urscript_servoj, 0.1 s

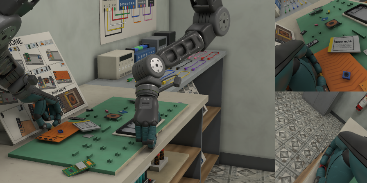R joints -15 33 -68 112 26 -48 -44, 37 13 -2, -4 -1 -100, -23 97 0, 2, tips 18 34 106, 18 58 108, 6 44 71, -10 40 63. L joints 40 29 -84 82 88 -49 -54, 345 20 16, -23 2 -97, 8 100 0, 3, tips 18 -33 106, 18 -59 108, 6 -44 71, -10 -40 63. Torso joints 534. Base. Camera -336 1023 419, 37 -90 -24, -93 -38 -1
servoj([-0.2534, 0.5766, -1.1781, 1.9547, 0.4518, -0.8360, -0.7686]) # right
rq_move(250) # right
set_thumb([0.018, 0.034, 0.106]) # right
set_index([0.018, 0.058, 0.108]) # right
set_middle([0.006, 0.044, 0.071]) # right
set_ring([-0.010, 0.040, 0.063]) # right
servoj([0.6924, 0.5100, -1.4613, 1.4370, 1.5407, -0.8482, -0.9340]) # left
rq_move(246) # left
set_thumb([0.018, -0.033, 0.106]) # left
set_index([0.018, -0.059, 0.108]) # left
set_middle([0.006, -0.044, 0.071]) # left
set_ring([-0.010, -0.040, 0.063]) # left
set_torso([0.534])
set_base([0.000, 0.000, 0.0000])

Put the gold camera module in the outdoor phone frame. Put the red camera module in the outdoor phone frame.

servoj([-0.2551, 0.5811, -1.1767, 1.9678, 0.4490, -0.8439, -0.7639]) # right
rq_move(255) # right
set_thumb([0.018, 0.037, 0.104]) # right
set_index([0.019, 0.054, 0.106]) # right
set_middle([0.006, 0.044, 0.069]) # right
set_ring([-0.010, 0.040, 0.061]) # right
servoj([0.6968, 0.5124, -1.4607, 1.4466, 1.5377, -0.8514, -0.9241]) # left
rq_move(255) # left
set_thumb([0.018, -0.037, 0.104]) # left
set_index([0.019, -0.056, 0.106]) # left
set_middle([0.006, -0.044, 0.069]) # left
set_ring([-0.010, -0.040, 0.061]) # left
